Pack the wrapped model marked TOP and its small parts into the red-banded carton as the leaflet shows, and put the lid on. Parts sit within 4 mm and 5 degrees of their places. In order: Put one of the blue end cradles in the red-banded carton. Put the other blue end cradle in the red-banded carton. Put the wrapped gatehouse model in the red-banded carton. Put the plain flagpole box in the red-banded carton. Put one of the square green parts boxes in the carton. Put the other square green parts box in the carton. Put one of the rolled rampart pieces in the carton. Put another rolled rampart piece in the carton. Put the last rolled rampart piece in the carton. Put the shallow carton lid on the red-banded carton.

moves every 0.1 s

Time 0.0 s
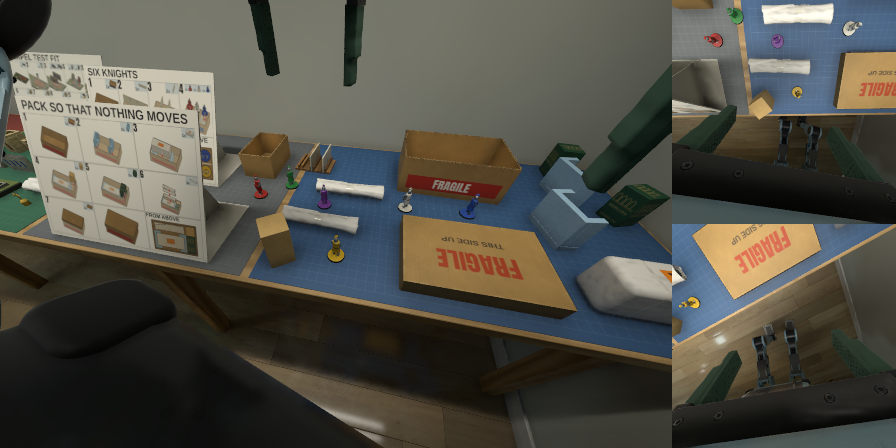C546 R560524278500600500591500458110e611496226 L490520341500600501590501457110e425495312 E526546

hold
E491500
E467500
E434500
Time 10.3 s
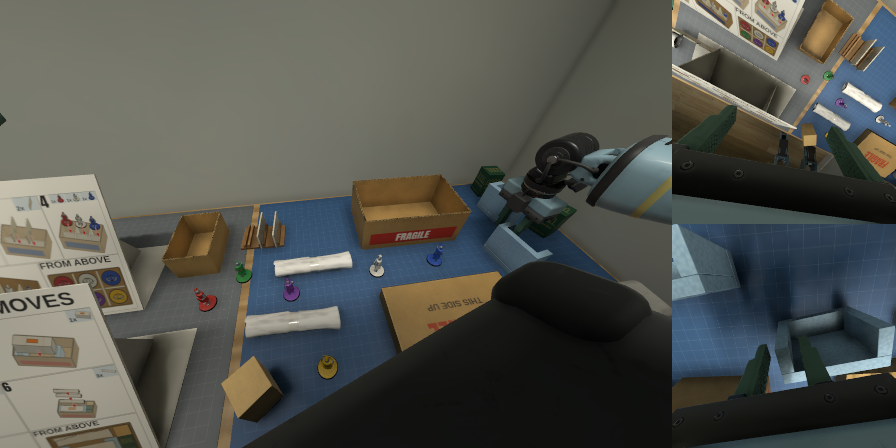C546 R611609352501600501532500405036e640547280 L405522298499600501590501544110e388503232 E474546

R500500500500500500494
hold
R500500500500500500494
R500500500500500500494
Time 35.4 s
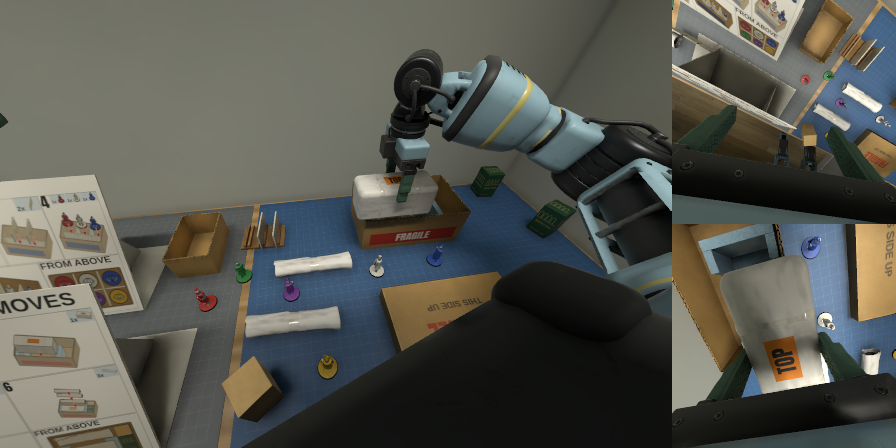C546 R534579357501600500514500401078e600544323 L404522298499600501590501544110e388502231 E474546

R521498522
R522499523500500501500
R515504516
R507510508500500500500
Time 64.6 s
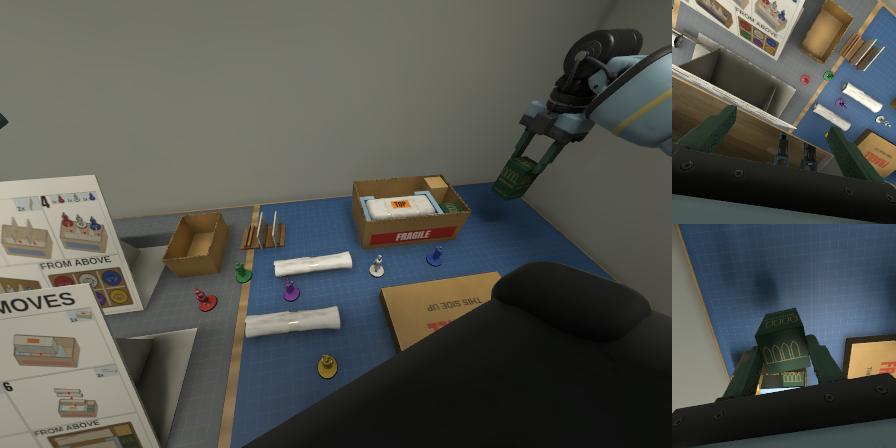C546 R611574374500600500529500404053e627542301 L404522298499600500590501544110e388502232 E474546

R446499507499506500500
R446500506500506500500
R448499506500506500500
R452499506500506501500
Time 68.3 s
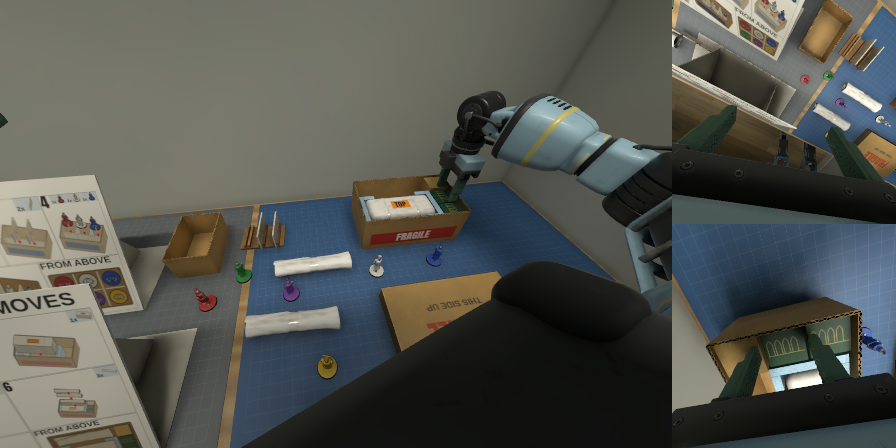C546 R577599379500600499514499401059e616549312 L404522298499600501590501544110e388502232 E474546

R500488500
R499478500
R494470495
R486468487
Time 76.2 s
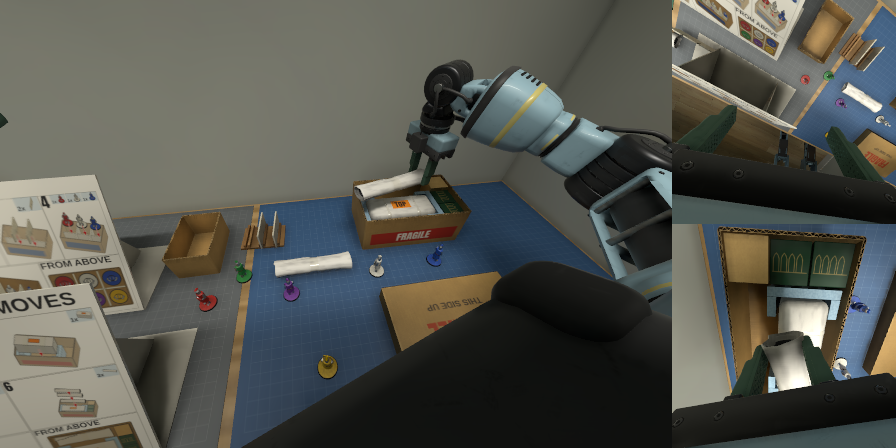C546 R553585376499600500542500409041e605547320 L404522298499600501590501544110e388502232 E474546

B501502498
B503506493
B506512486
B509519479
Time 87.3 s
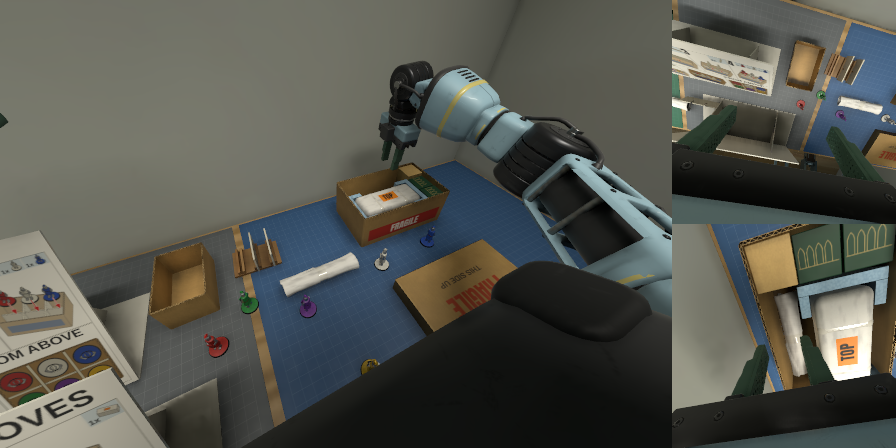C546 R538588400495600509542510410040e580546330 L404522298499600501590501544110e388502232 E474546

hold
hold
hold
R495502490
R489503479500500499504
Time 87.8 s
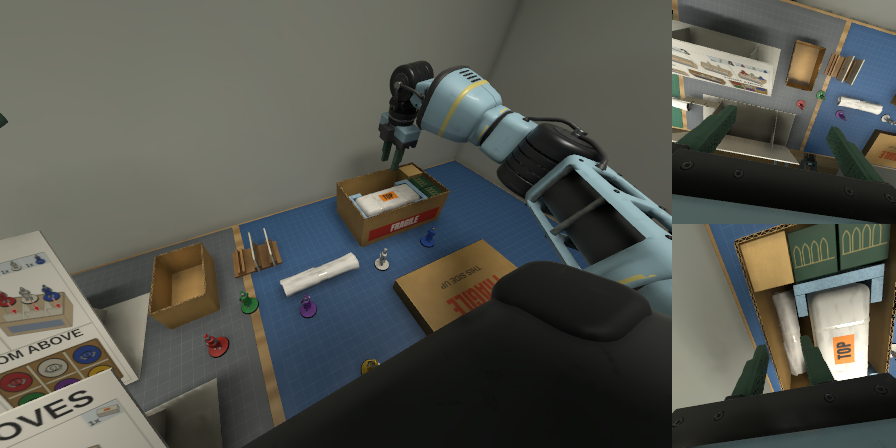C546 R537589397496600509542510410040e582546329 L404522298499600501590501544110e388502231 E474546

R484504470499500499500
R480505463498500499503
R478506458
R477506456498500500500
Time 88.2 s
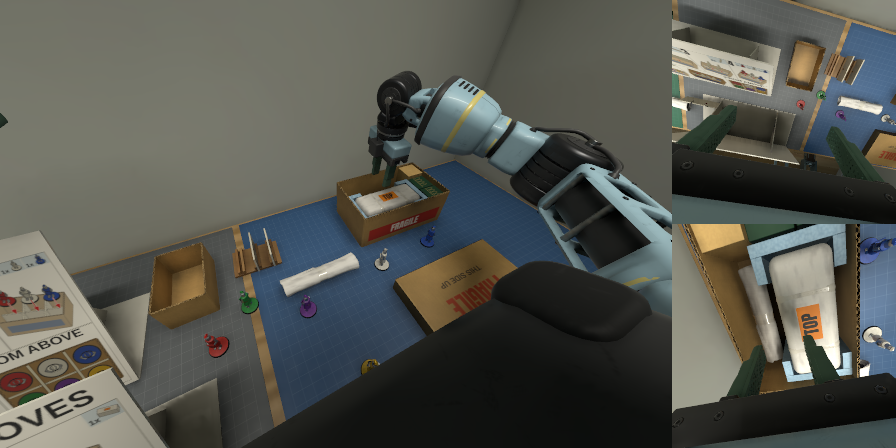C546 R528591380497600507543508410047e588549327 L404522298499600501590501544110e388502232 E474546

R477506455497500500500
R477505456498500499505
R476506456498500499500
R476506455497499499503
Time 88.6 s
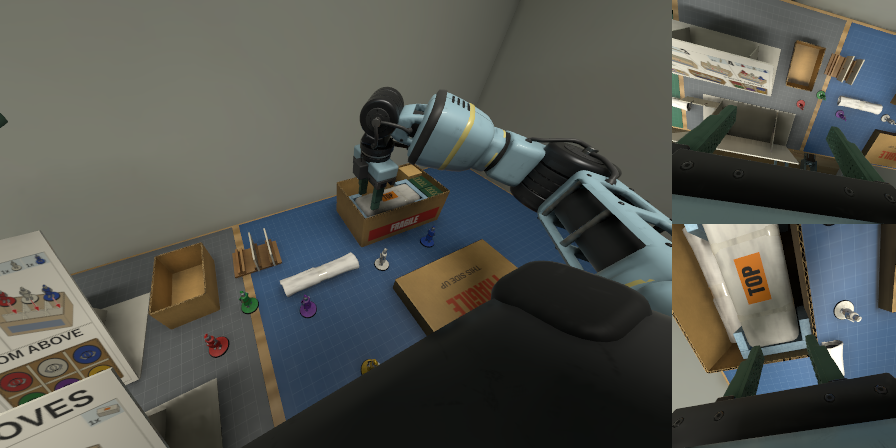C546 R518594360499600504543504410055e589552327 L404522298499600501590501544110e388502232 E474546

R476506455e493502502
R476506456498500499500
R477505458
R479505461498500500503
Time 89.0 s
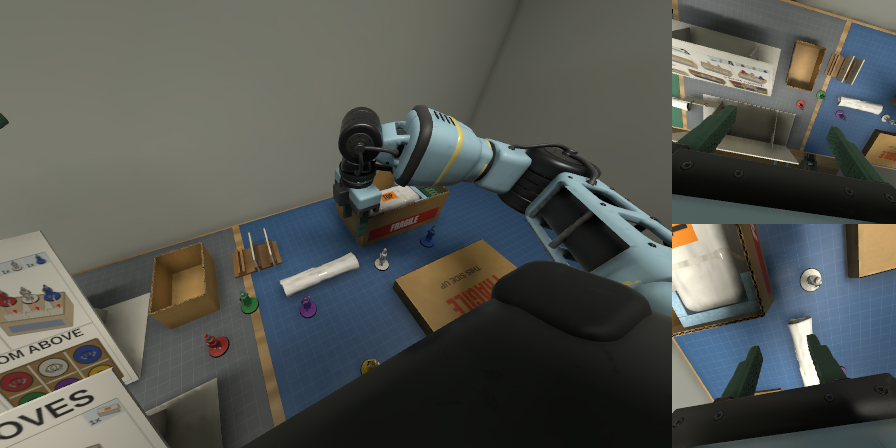C546 R508596340500600502543502410058e585554328 L404522298499600501590501544110e388502232 E474546

R485504470498500500500
R490503480
R494502490
R498501497
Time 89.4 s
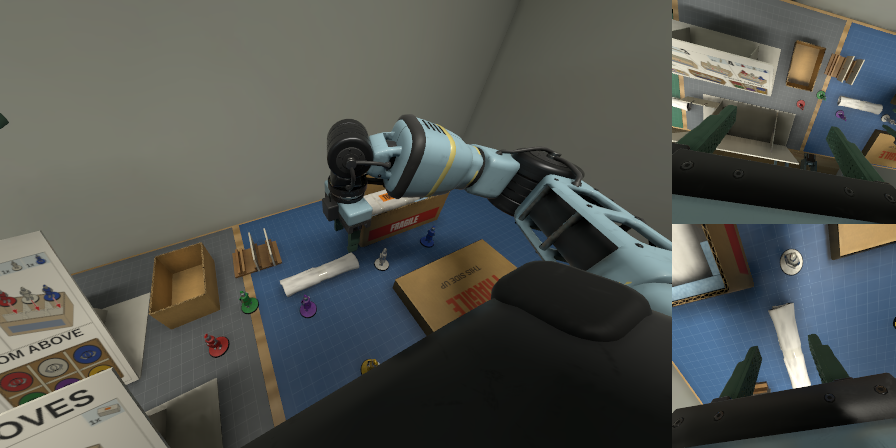C546 R504597333500600501543501410058e581555329 L404522298499600501590501544110e388502232 E474546

hold
hold
R503512501
R506526502499499499500
R508536503
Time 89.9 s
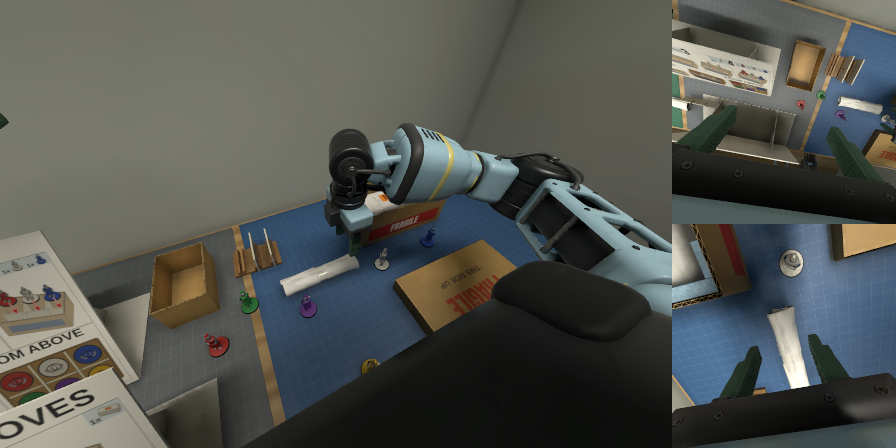C546 R506603333501600500544500410058e582558328 L404522298499600501590501544110e388502232 E474546

R508538504
R506534502
R503528501
R501523500
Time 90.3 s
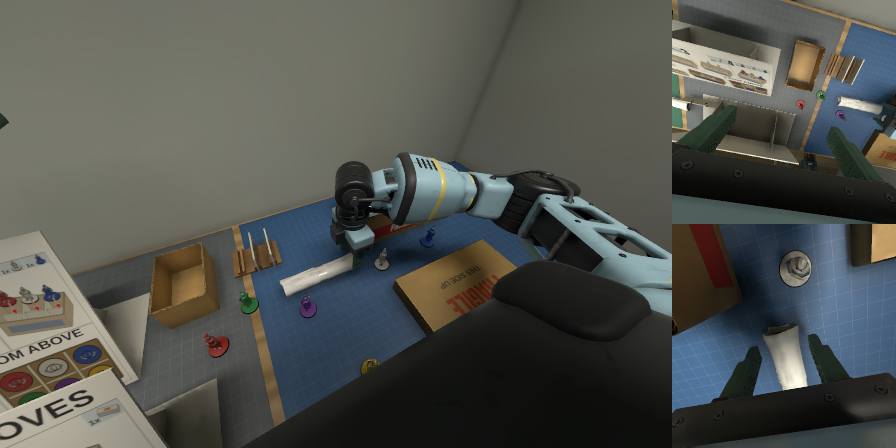C546 R508616334501600500544499410058e585564326 L404522298499600501590501544110e388502232 E474546

R500521500
R500512500
hold
hold
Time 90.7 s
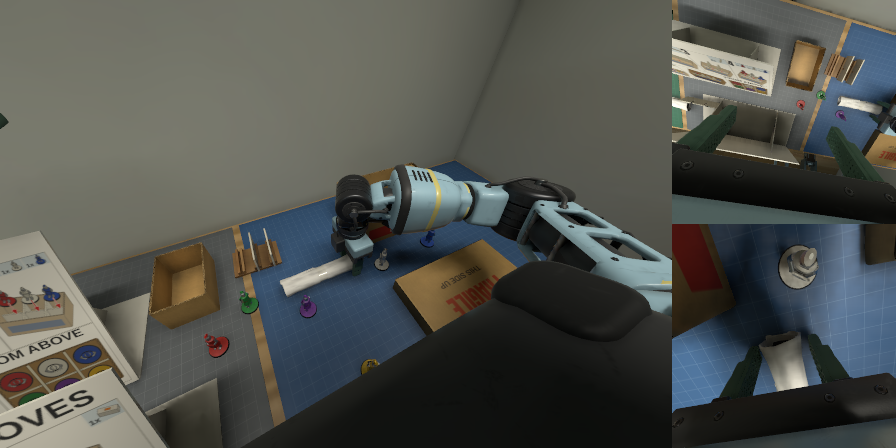C546 R508624334501600500544499410058e585567325 L404522298499600501590501544110e388502232 E474546

R500500500500500500460
R500500500500500500460
R500500500500500500460
R500500500500500500490
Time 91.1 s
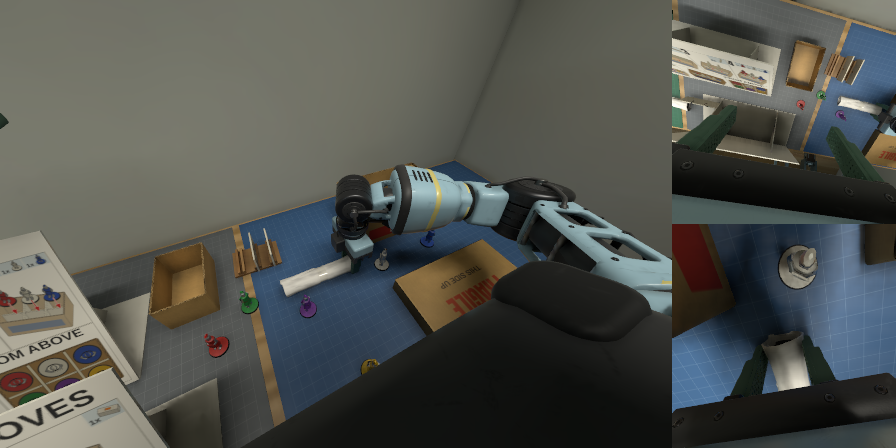C546 R508624334501600500544499410041e585567325 L404522298499600501590501544110e388502232 E474546

R500500500500500500490
R500500500500500500490
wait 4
R500488500
R499474500
R499460500
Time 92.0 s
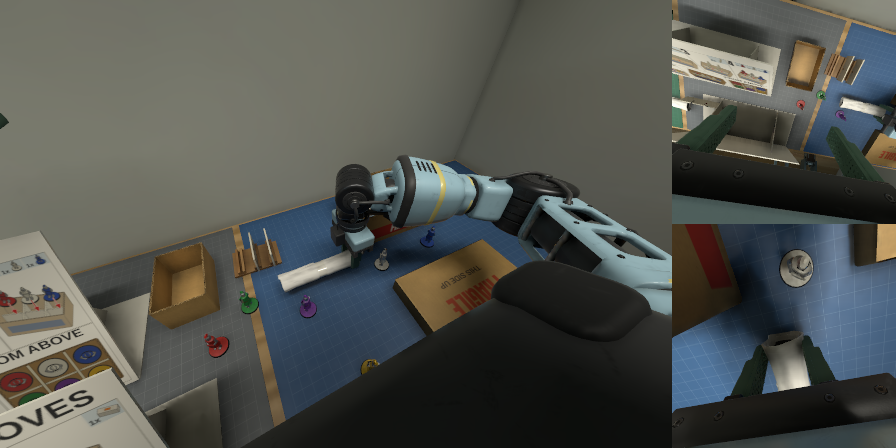C546 R508616334501600500544500410041e585564326 L404522298499600501590501544110e388502232 E474546

R500452501e500476506
R504448507
R508452514
R516467527
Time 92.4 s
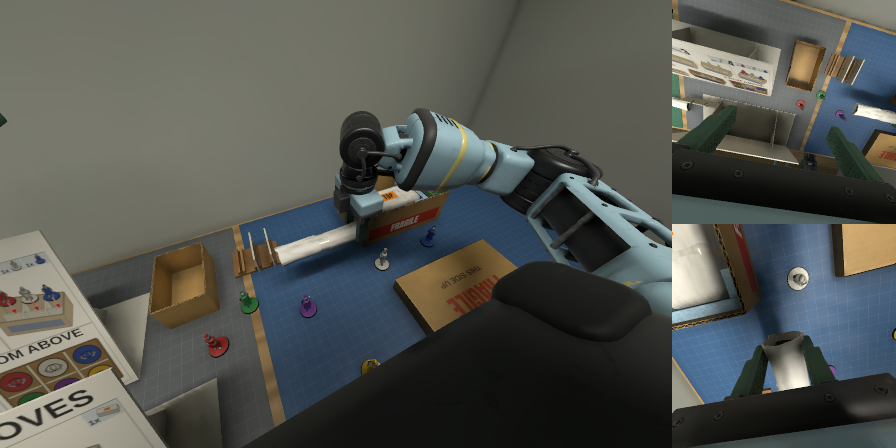C546 R510596337501600500544500410041e586554328 L404522298499600501590501544110e388502232 E474546

R524484539
R528494545
R529498547500501500500
R529499548
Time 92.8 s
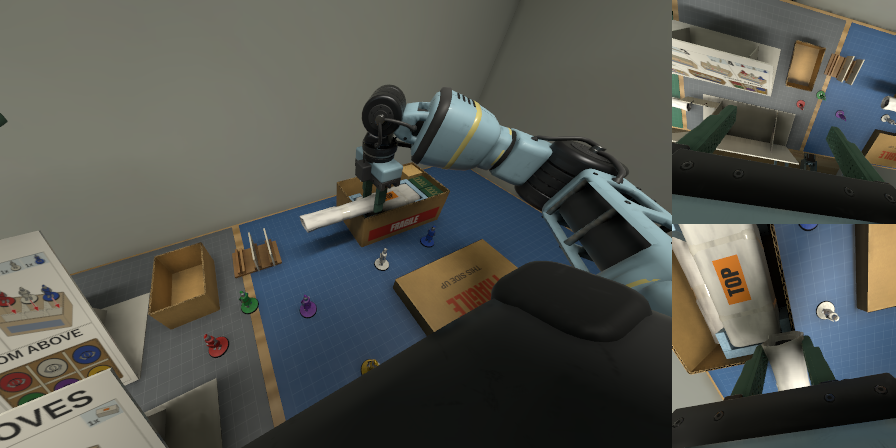C546 R523592359501600499543499410041e591551326 L405522298499600501590501544110e388502232 E474546

R528499547
R528499546
R528500547
R528500548
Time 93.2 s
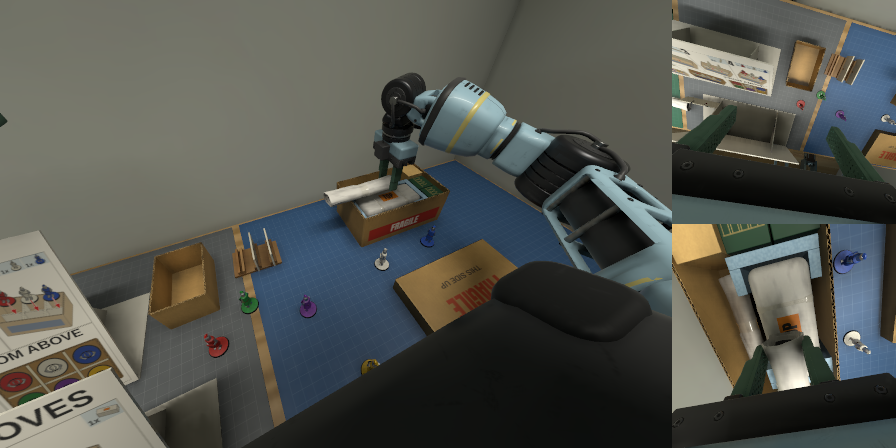C546 R535591380501600499543499410041e590550327 L404522298499600501590501544110e388502232 E474546

R527499547500500500500
R525499543
R523500539
R519500533
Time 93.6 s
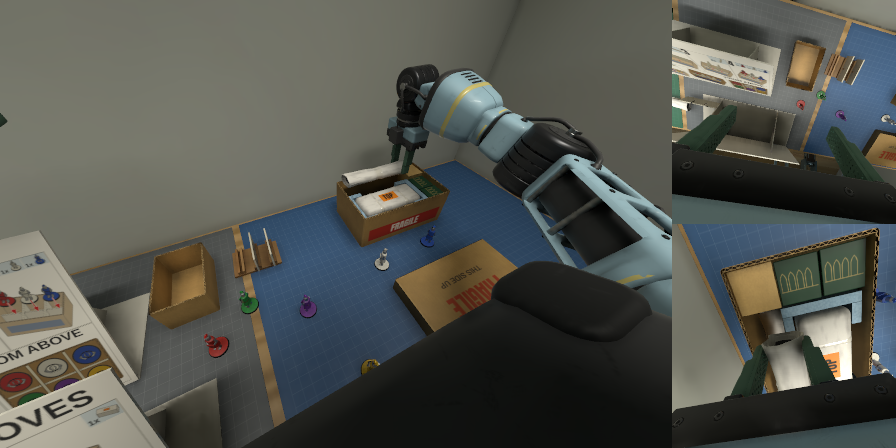C546 R546591399500600498543498410041e580546330 L404522298499600501590501544110e388502232 E474546

R514500525501501500500
R508500515
hold
R500500501
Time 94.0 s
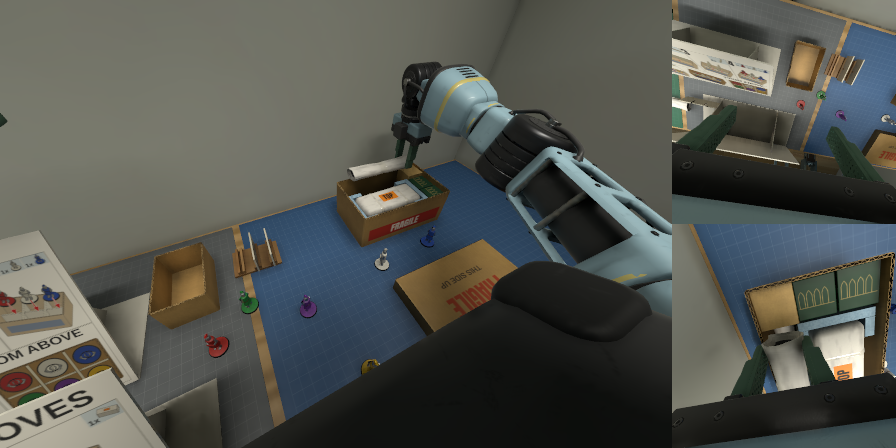C546 R549591404500600499542499409041e572544331 L404522298499600501590501544110e388502232 E474546

hold
hold
R497496499503500494500
R494489498507499485500
R492484497510499479500
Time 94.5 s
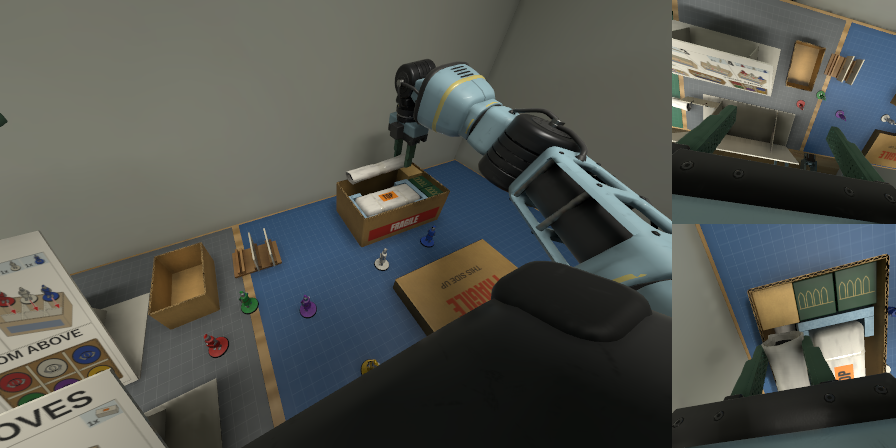C546 R548589404511599505543499410041e573543331 L404522298499600501590501544110e388502231 E474546

R492483497511500478500
R492494498508500483500
R493509500505500489500
R495519500503500494500
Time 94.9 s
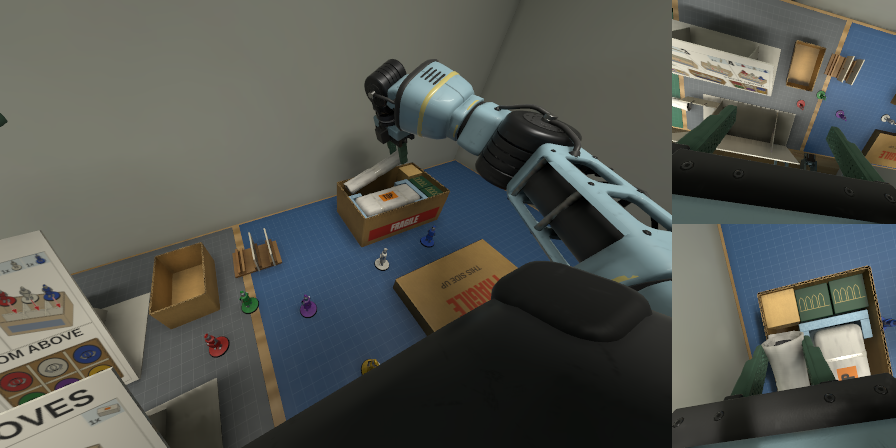C546 R545587403537591517543500410041e571543331 L405522298499600501590501544110e388502232 E474546

R497522499501500496500
R499521499501500498500
R500517499
R501511499
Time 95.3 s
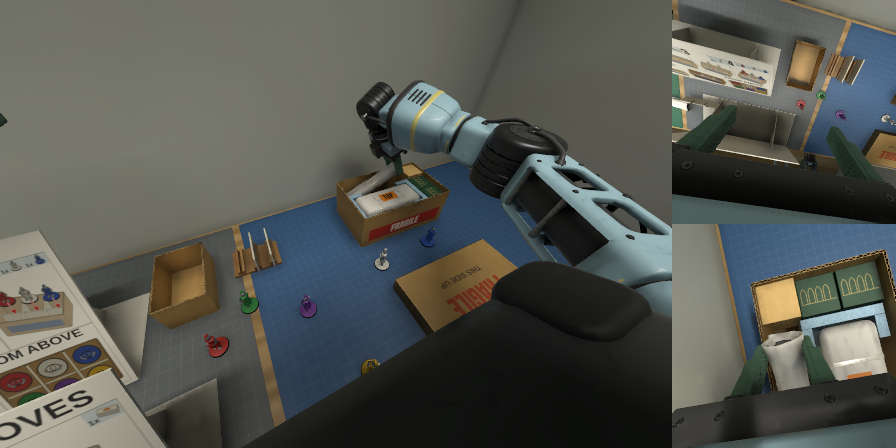C546 R544596402540590519543500410041e570547331 L405522298499600501590501544110e388502232 E474546

R500504500
hold
hold
R500501500500500499513
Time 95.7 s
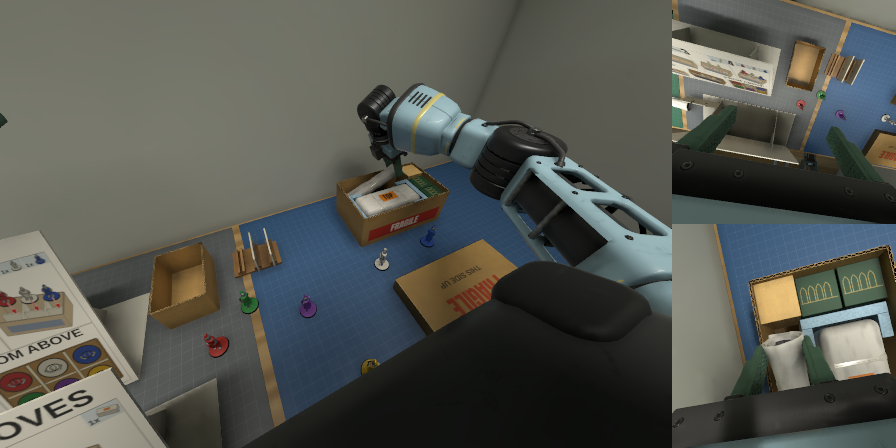C546 R544596402539590519543500410041e571547331 L405522298499600501590501544110e388502232 E474546

hold
hold
hold
R500496500
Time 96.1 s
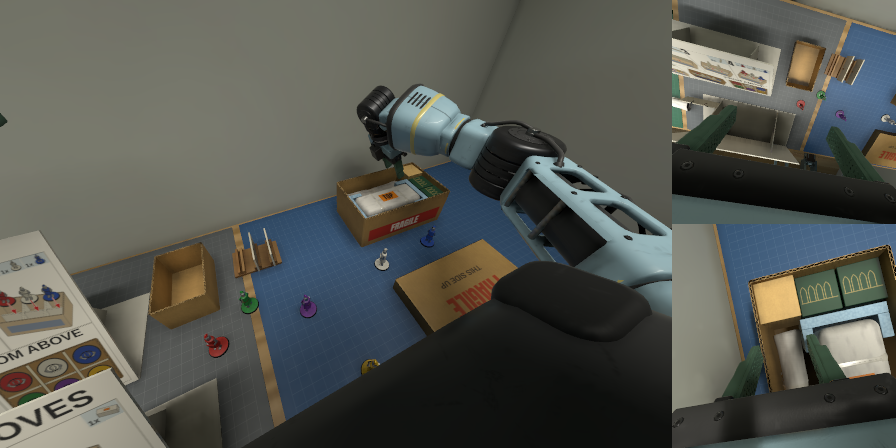C546 R544597402540590519543500410054e570547331 L404522298499600501590501544110e388502232 E474546

R500485500
R500475500
R500473500
R500478500
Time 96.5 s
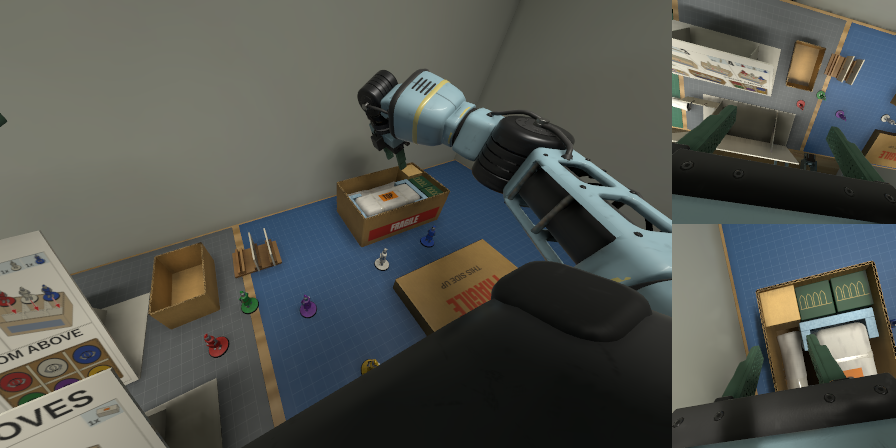C546 R544588402540590519543500410054e570543331 L404522298499600501590501544110e388502232 E474546

R500488500
R500497500
hold
hold
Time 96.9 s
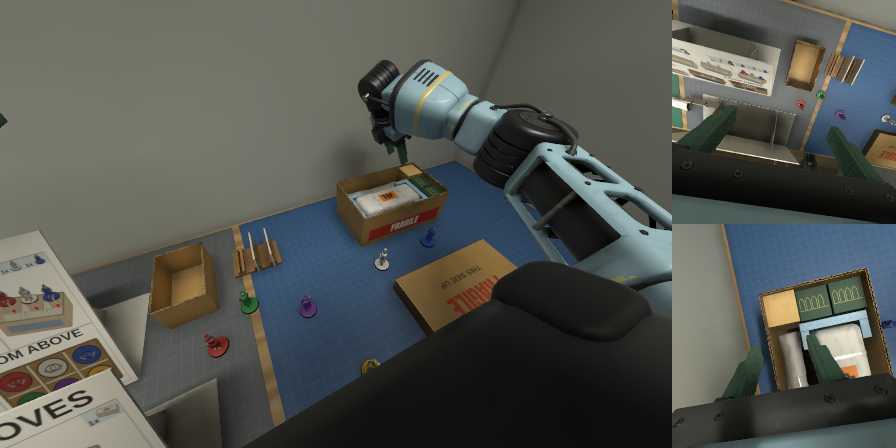C546 R544585402540590519543500410054e570542331 L404522298499600501590501544110e388502232 E474546

L493505492500497500500e493500488
L484511483500493500495e486500477
L476517474500489500500e480506468
L470521468500486500495e476513463
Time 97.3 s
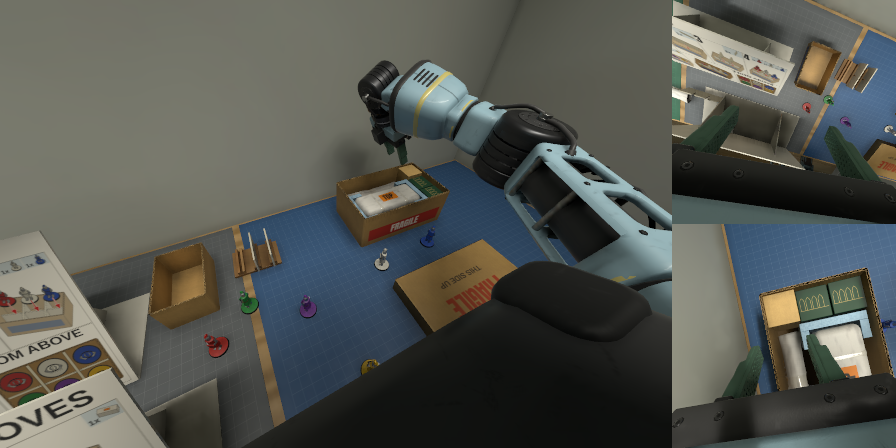C546 R544585402540590519543500410054e570542331 L397528289499600501583501555100e383503223 E474546

L468523465500485500500e475519459
L467523464500484500497e478520460
L467524464500484500500e481522460
L467524464500484499496e485520460
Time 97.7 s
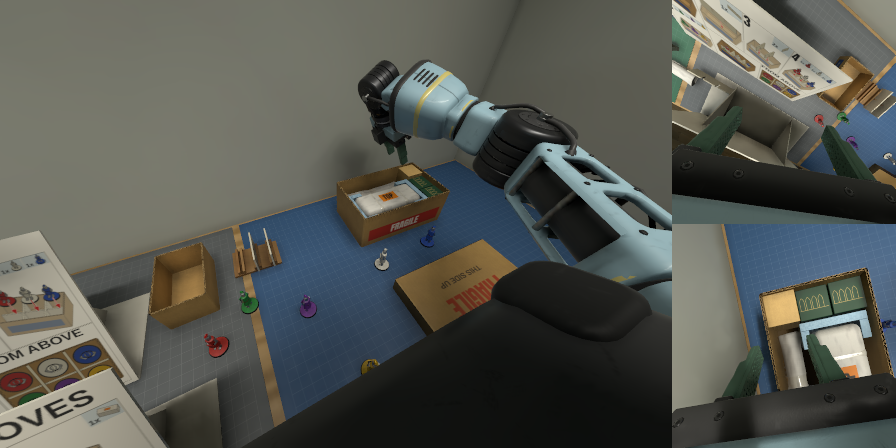C546 R544585402540590519543500410054e570542331 L382539273499600501568500574093e373512205 E474546

L467524464499484499500
L467523464499485500496
L467524464500485500500
L467524464500484500497
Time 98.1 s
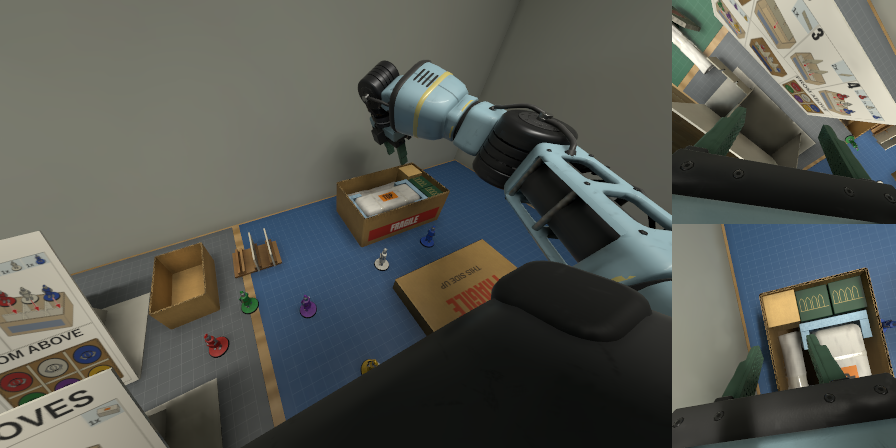C546 R544585402540590519543500410054e570542331 L368550257500600501548499588086e369523188 E474546

L467524463500484500500
L467523464500485500496
L467523464499485500500
L467524464499484500496
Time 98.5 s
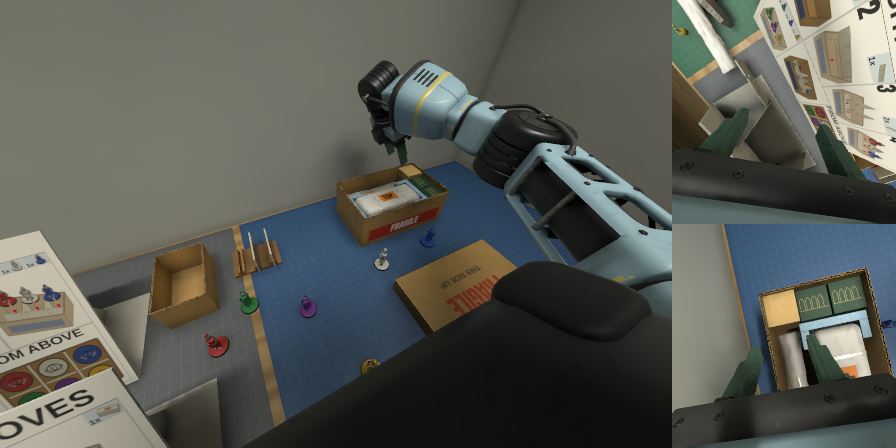C546 R544585402540590519543500410054e570542331 L353560240500600500526500597078e369533173 E474546

L467524464500484501500
L467523464500485501496
L467523464500485500500
L467524464500484500496
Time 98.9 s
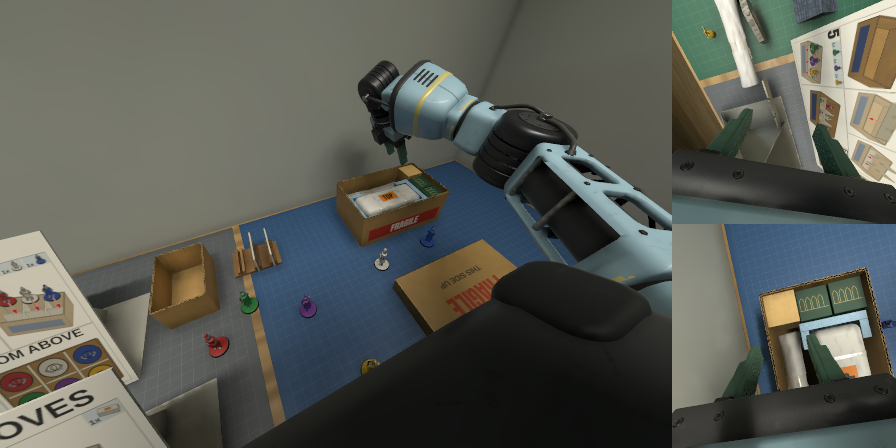C546 R544585402540590519543500410054e570542331 L339571224500600501502499600070e372542161 E474546

L467524464500484500500
L467524464500485500497
L466524464500485501500e506510489
L466524464499484501496e505509492
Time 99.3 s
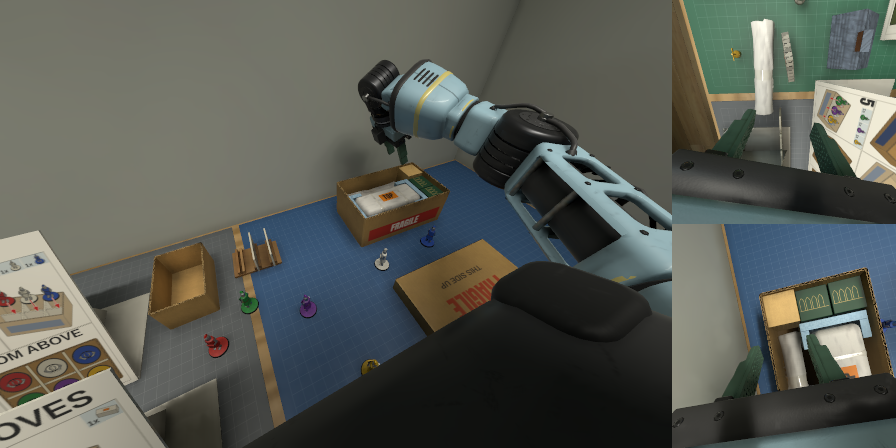C546 R544585402540590519543500410054e570542331 L324581207500600500478500597063e375546154 E474546

L467523465500484500500e504506495
L467523465500485500496e502502497
L468523466500485501500e500501500
L470522468499486501500e499499503
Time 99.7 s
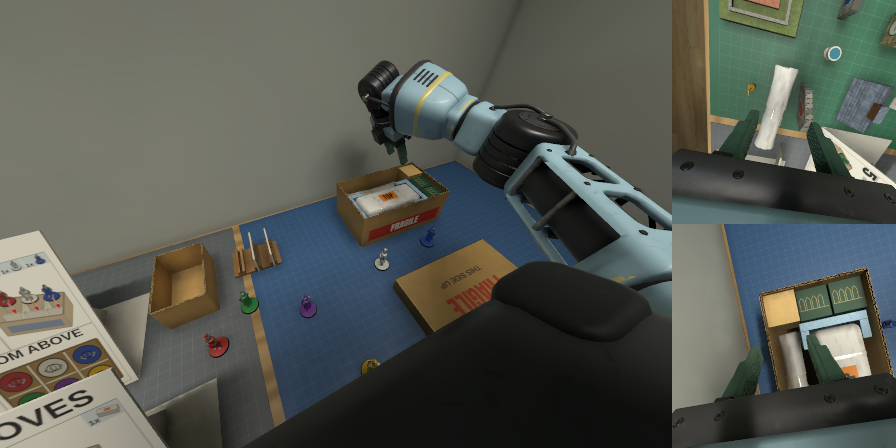C546 R544585402540590519543500410054e570542331 L312591194500600500458500591059e376548153 E474546

L476517475500489501500e497498505
L483511484500492501500e497498506
L492505492
L498501498
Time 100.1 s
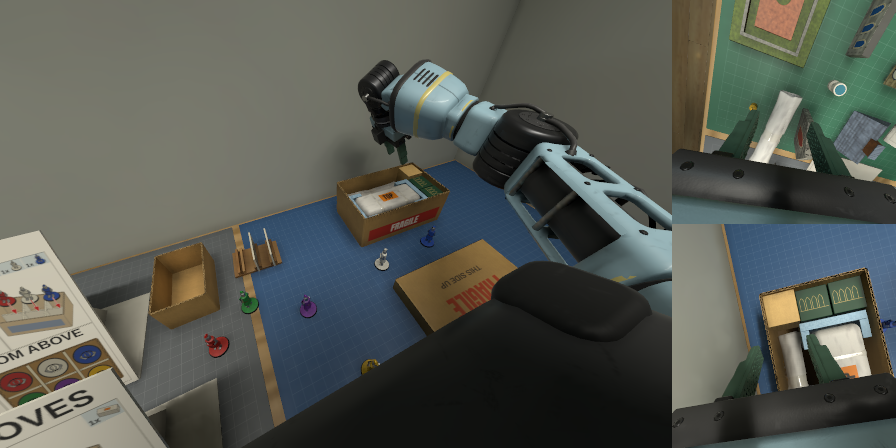C546 R544585402540590519543500410054e570542331 L304597185500600500447500585059e375547155 E474546

hold
hold
L501508500505503502492
L502517500509507504500
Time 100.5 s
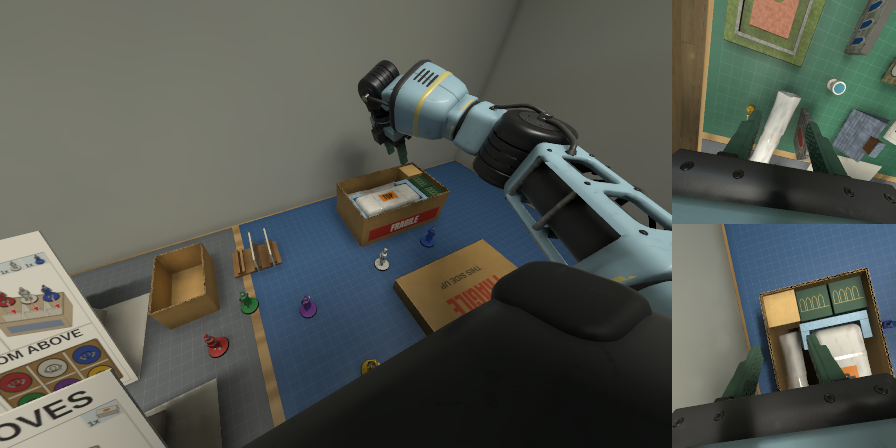C546 R544585402540590519543500410054e570542331 L305599185498600505450495586051e376548153 E474546

L503521499510509505500
L503522499510509505500
L502522500507507504500
L500520502504504502500e504508496
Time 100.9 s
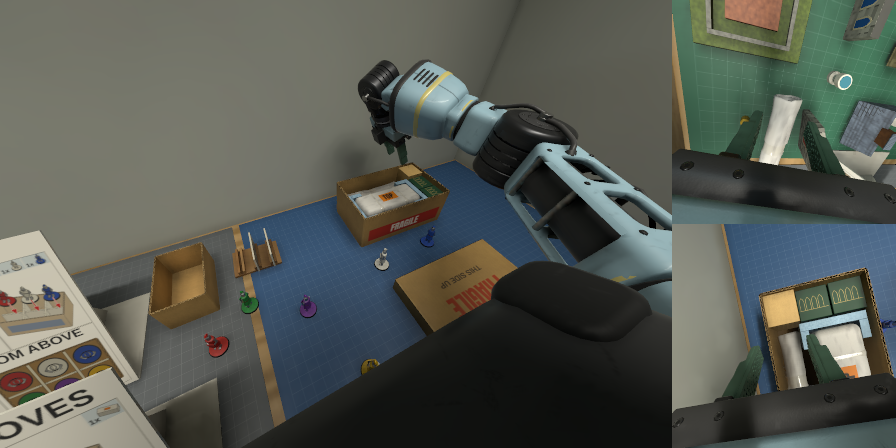C546 R544585402540590519543500410054e570542331 L306609185493598517461481590051e380553146 E474546

L499519503
L498520504
L498520504
L498519503
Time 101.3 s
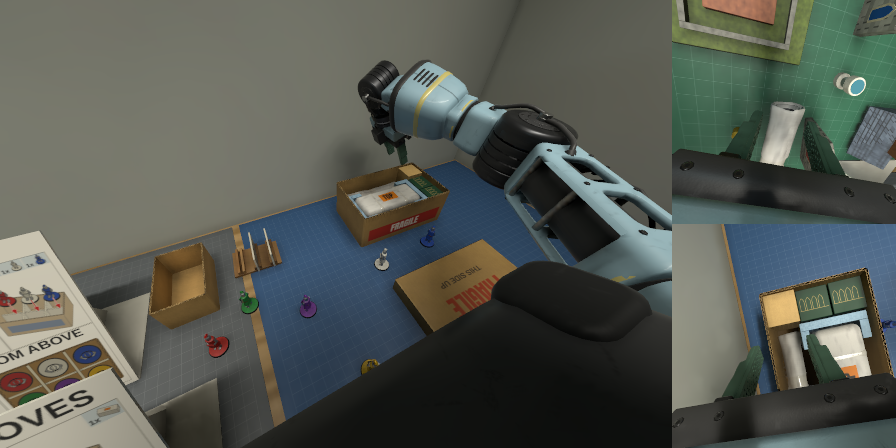C546 R544585402540590519543500410054e570542331 L305618187493598518462481590051e380553148 E474546

L499518503
L499516503
L499509502
hold
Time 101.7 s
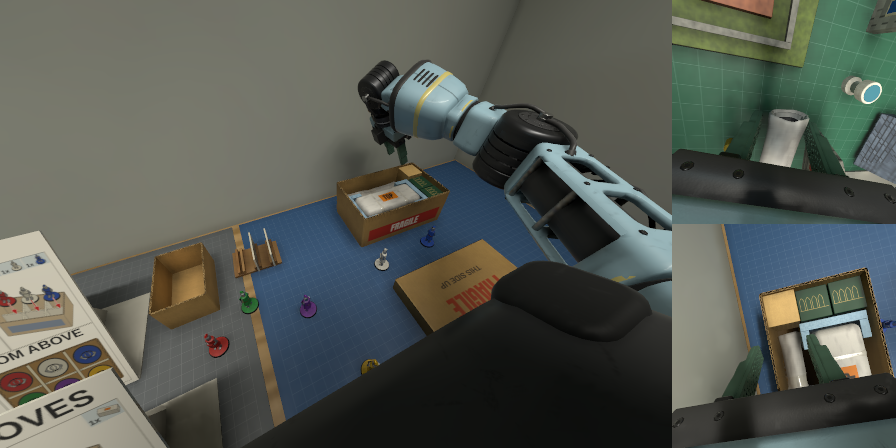C546 R544585402540590519543500410054e570542331 L304623188493598518462481590051e378553150 E474546

L500500500
L500500500500500500460
L500500500500500500460
L500500500500500500460
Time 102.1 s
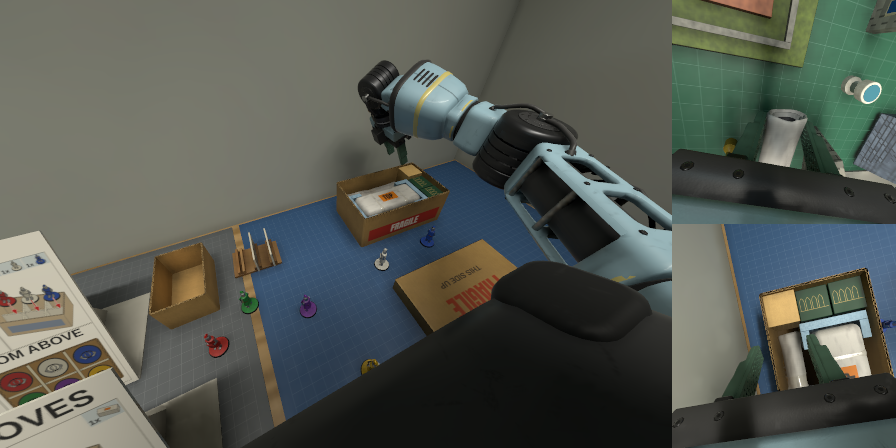C546 R544585402540590519543500410054e570542331 L304623188493598518462480590042e378552150 E474546

L500500500500500500490
L500500500500500500490
L500500500500500500490
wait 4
R494493493499496502500 L501487499
R488485485497491504500 L501473498
R482477477497487507500 L502460496
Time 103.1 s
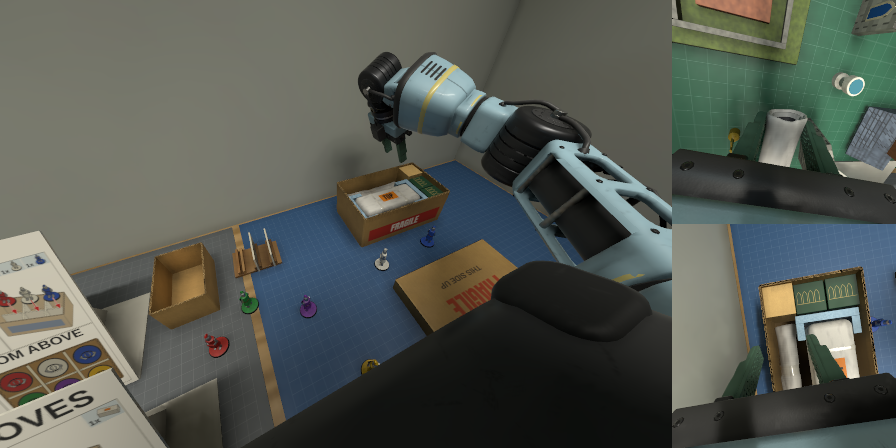C546 R540580398534592520551500414054e573541331 L305615187493598518462480590042e379553148 E474546

R477473471496484509500 L503451495
R475469469496482509500e519484495 L502446496500500500500
R474467468496481509500e517480494 L501445496500500501500
R473467467497480510500e514483495 L500445498500499504500
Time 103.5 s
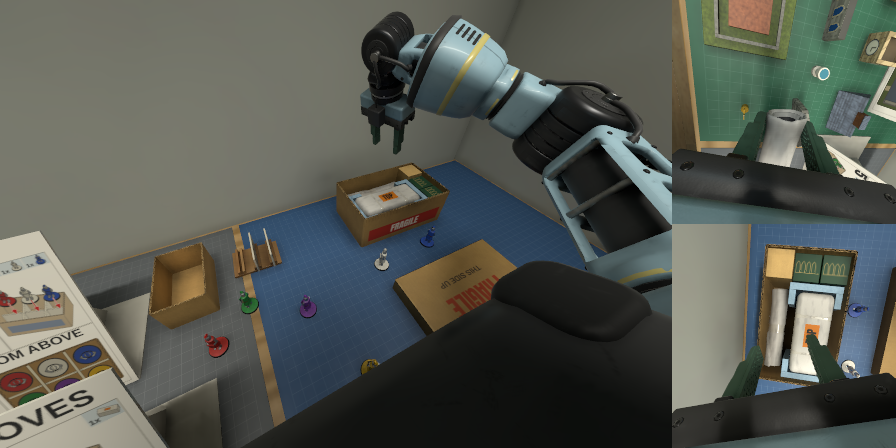C546 R529566384515596522573504432054e582534329 L305591185490598519462479590042e380551146 E474546

R473468468498480510500e513482494 L498444500499499507500
R474468469499481509500e510483495 L496443503499499510500
R476470471500483508500 L495444505499498511500
R481478477500486507500 L495444506499498512500
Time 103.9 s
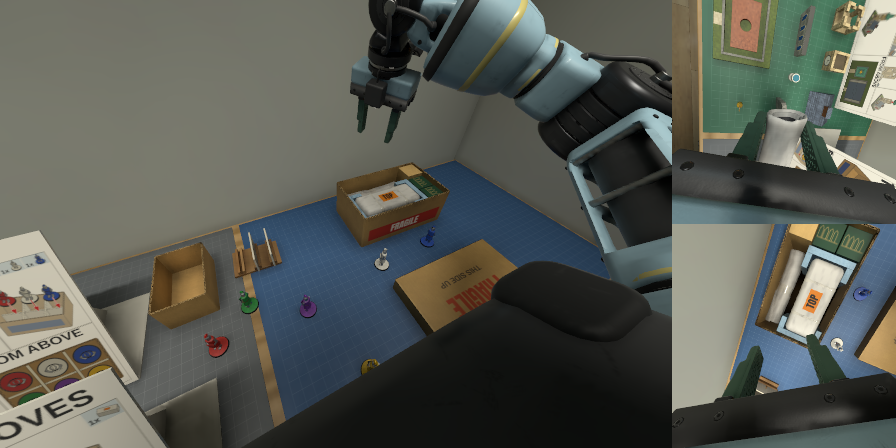C546 R519553370496597523588515454054e586528327 L303566186475595517463474589042e379549147 E474546

R487483484500490505500 L495444510499498512500
R493492492500495503500 L499447517500497511500
R497498498500499501500 L503451526501497509500
L510461537501498507500
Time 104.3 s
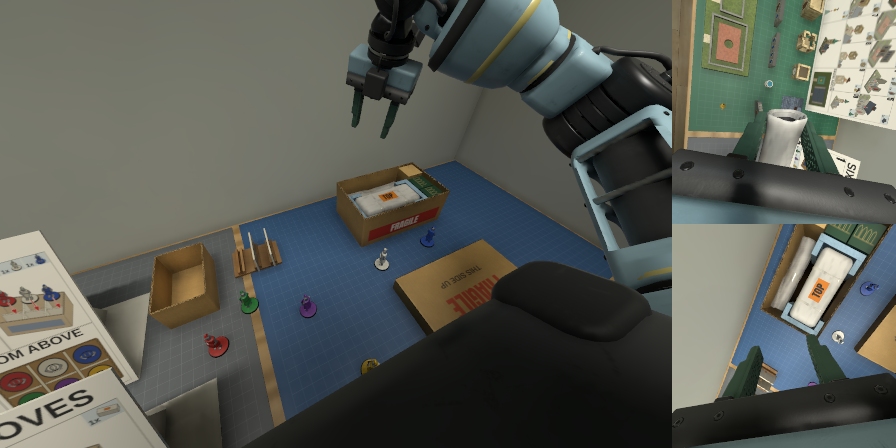C546 R516550367491597523590518460054e587527326 L304543195460590516464468588042e376543153 E474546

L516474546502498504500
L520486548504498501500
L523495548504499499500
L525500548504499497500
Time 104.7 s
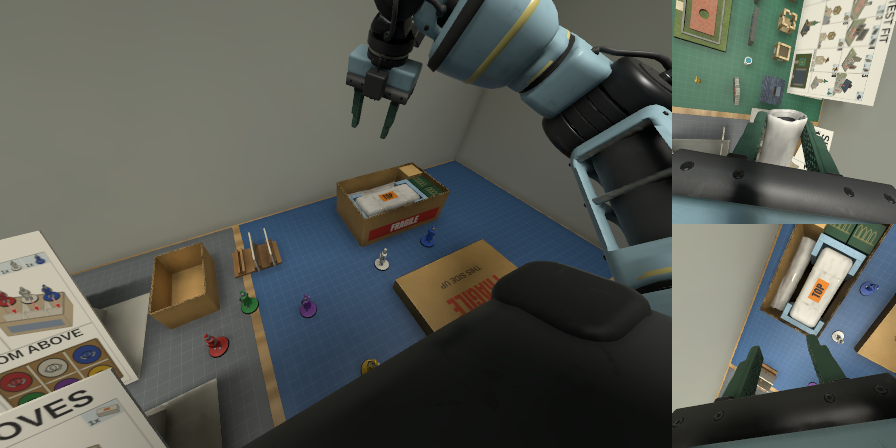C546 R516550367491597523590518460054e587527326 L313537217457589519462464585042e373539160 E474546

L525500547505499497500
L525500547505499497500
L525500546504499497500e496490518
L525501547504499497500e496488520
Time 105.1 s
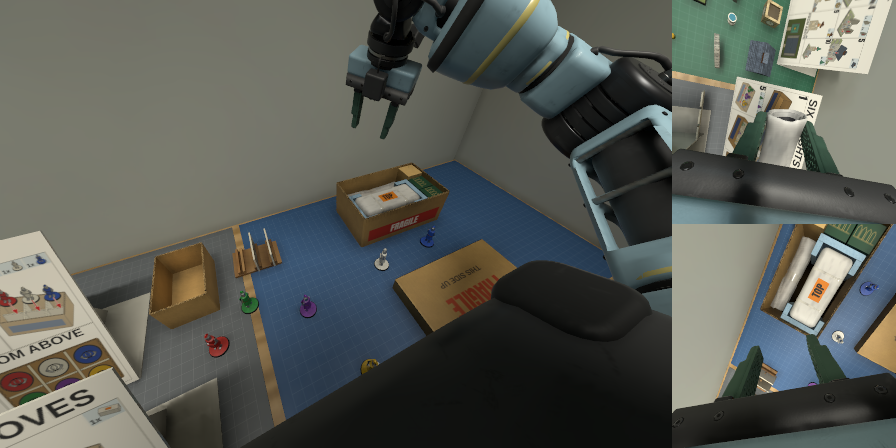C546 R516550367491597523590518460054e587527326 L322538235460589523459460582042e370536168 E474546

L525500548504499497500
L526500548504499497500
L527499549504499497500
L530500547504499497500
